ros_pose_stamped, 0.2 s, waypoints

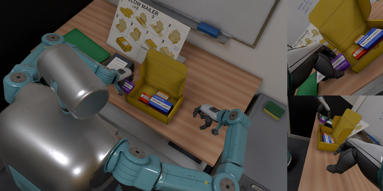R 497 -311 880, -15 21 -97, 52 85 10, 28, tips 15 17 124, 15 77 125, 7 43 74. L 471 64 878, 10 0 -99, -99 2 -10, 47, tips 15 -14 124, 21 -75 125, 4 -76 125. Base. Camera -170 -417 1991, 48 28 -83, 56 -82 4
right_pose: {position: {x: 0.4973, y: -0.3108, z: 0.8798}, orientation: {x: -0.262, y: -0.956, z: -0.082, w: 0.100}}
right_gripper: {position: 0.0283}
right_thumb: {thumb_x: 0.0149, thumb_y: 0.0168, thumb_z: 0.1244}
right_index: {index_x: 0.0152, index_y: 0.0770, index_z: 0.1253}
right_middle: {middle_x: 0.0066, middle_y: 0.0431, middle_z: 0.0736}
left_pose: {position: {x: 0.4707, y: 0.0644, z: 0.8777}, orientation: {x: -0.700, y: 0.712, z: -0.035, w: 0.038}}
left_gripper: {position: 0.0470}
left_thumb: {thumb_x: 0.0154, thumb_y: -0.0137, thumb_z: 0.1245}
left_index: {index_x: 0.0207, index_y: -0.0754, index_z: 0.1253}
left_middle: {middle_x: 0.0037, middle_y: -0.0760, middle_z: 0.1252}
base: {forward: 0.0000, left: 0.0000, turn_left: 0.000}

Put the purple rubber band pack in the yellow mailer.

right_pose: {position: {x: 0.4969, y: -0.3108, z: 0.8798}, orientation: {x: -0.259, y: -0.957, z: -0.083, w: 0.097}}
right_gripper: {position: 0.0279}
right_thumb: {thumb_x: 0.0150, thumb_y: 0.0169, thumb_z: 0.1244}
right_index: {index_x: 0.0155, index_y: 0.0765, index_z: 0.1254}
right_middle: {middle_x: 0.0066, middle_y: 0.0431, middle_z: 0.0737}
left_pose: {position: {x: 0.4847, y: 0.0155, z: 0.8727}, orientation: {x: -0.713, y: 0.701, z: -0.021, w: 0.024}}
left_gripper: {position: 0.0320}
left_thumb: {thumb_x: 0.0155, thumb_y: -0.0242, thumb_z: 0.1234}
left_index: {index_x: 0.0204, index_y: -0.0684, index_z: 0.1242}
left_middle: {middle_x: 0.0039, middle_y: -0.0722, middle_z: 0.1251}
base: {forward: -0.0002, left: -0.0005, turn_left: 0.000}
